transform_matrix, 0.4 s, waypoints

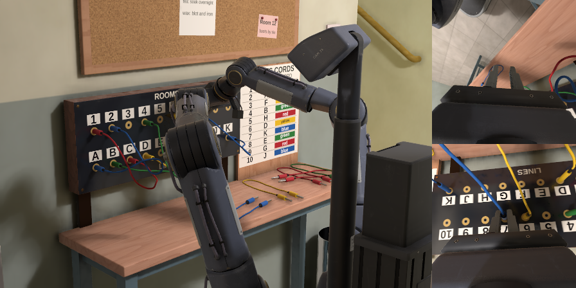R 621 -201 277, 76 0 -65, 0 100 0, 13. L 394 11 170, 17 -25 -95, 82 57 0, 25. Base. Camera -698 1010 630, 70 -68 -24, -70 -72 0
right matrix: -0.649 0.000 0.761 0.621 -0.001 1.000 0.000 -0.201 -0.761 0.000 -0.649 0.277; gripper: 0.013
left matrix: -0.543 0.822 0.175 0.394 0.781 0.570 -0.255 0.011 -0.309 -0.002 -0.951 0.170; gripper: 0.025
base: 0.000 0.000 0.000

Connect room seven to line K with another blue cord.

right matrix: -0.648 0.001 0.762 0.645 0.001 1.000 -0.001 -0.201 -0.762 0.000 -0.648 0.277; gripper: 0.000
left matrix: -0.543 0.822 0.174 0.393 0.781 0.570 -0.255 0.011 -0.308 -0.002 -0.951 0.170
